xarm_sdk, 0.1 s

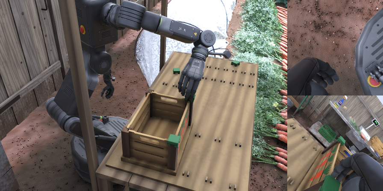R -22 -749 1043, -25 2 -97, -83 -53 20, 31, tips 16 24 124, 21 70 126, 4 71 125, -12 64 121, -28 67 109. L 170 250 411, -65 5 -76, -76 8 65, 42, tips 15 -18 125, 21 -75 125, 4 -75 125, -12 -76 122, -27 -78 109. Base. Camera -742 -1327 1672, 52 63 -57, 77 -64 -1
right.set_servo_cartesian([-22.1, -748.5, 1042.6, 168.5, 8.6, -59.1])
right.set_gripper_position(274)
right.move_thumb(15.6, 24.3, 124.4)
right.move_index(20.8, 69.9, 125.5)
right.move_middle(4.3, 70.5, 125.2)
right.move_ring(-12.1, 64.2, 121.3)
right.move_little(-27.6, 66.5, 109.1)
left.set_servo_cartesian([170.1, 250.1, 411.4, 139.6, -0.5, -95.3])
left.set_gripper_position(369)
left.move_thumb(15.1, -18.3, 124.5)
left.move_index(21.0, -74.7, 125.2)
left.move_middle(4.1, -75.3, 125.3)
left.move_ring(-12.4, -75.9, 121.7)
left.move_little(-27.3, -77.7, 109.0)
base.move(0.0, 0.0, 0.0)

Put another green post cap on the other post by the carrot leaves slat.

right.set_servo_cartesian([-24.4, -748.4, 1040.9, 173.2, 4.5, -58.6])
right.set_gripper_position(141)
right.move_thumb(17.6, 42.5, 120.1)
right.move_index(20.3, 56.9, 122.3)
right.move_middle(3.9, 64.3, 122.9)
right.move_ring(-12.2, 64.8, 121.3)
right.move_little(-27.6, 66.4, 109.0)
left.set_servo_cartesian([169.9, 249.9, 411.6, 139.6, -0.4, -95.3])
left.set_gripper_position(368)
left.move_thumb(14.7, -18.3, 124.0)
left.move_index(20.9, -74.9, 125.2)
left.move_middle(4.1, -75.2, 125.4)
left.move_ring(-12.4, -75.7, 121.7)
left.move_little(-27.0, -77.3, 108.9)
base.move(-0.1, -0.1, 0.0)
